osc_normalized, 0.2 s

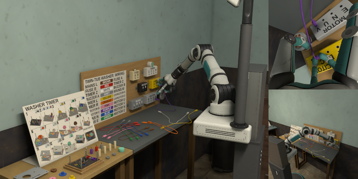R 636 -569 152, 71 -12 -70, 69 -12 72, 38, tips 0 -27 133, 113 -37 129, 12 24 131, -11 24 131, -113 -37 129. Base. Camera -268 1811 721, 42 -88 -22, -90 -43 0

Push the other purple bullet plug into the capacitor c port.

[-0.022, 0.005, -0.013, 0.000, 0.000, 0.000, 0.30, 0.000, 0.000, 0.000, 0.000, 0.000, 0.000, 0.006, 0.008, -0.002, -0.003, 0.017, -0.002, 0.000, 0.000, 0.000, 0.000, 0.000, 0.000]
